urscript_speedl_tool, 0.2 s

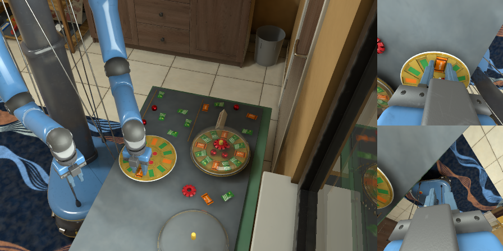R -394 1090 722, 0 100 0, -75 0 -66, 23. L -178 1136 798, 0 100 0, -97 0 25, 31. Base. Camera 1211, 0 74 67, 100 0 0

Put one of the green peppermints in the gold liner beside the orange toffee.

speedl(in_tool([0.000, 0.000, 0.000, 0.00, 0.00, 0.00]), a=5) # right
rq_move(192) # right
speedl(in_tool([-0.147, -0.049, -0.092, 0.00, 0.00, -0.70]), a=5) # left
rq_move(110) # left
set_base([0.000, 0.000, 0.00])
